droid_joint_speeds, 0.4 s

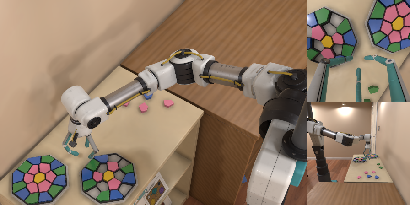R joints 71 16 -81 81 68 -89 79, 644 -6 43, 3 1 -100, 96 -27 3, 43, tips 0 -28 200, 24 14 199, -24 14 200. Torso joints 354. Base. Camera 54 676 1418, 26 -57 -78, -90 -43 1

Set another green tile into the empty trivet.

[0.13, 0.13, -0.11, -0.43, 0.09, 0.27, -1.53, 0.76, 0.000, 0.000, 0.000, 0.000, 0.000, 0.000, 0.000, 0.000, 0.000, -0.001, 0.000, 0.000, 0.000]
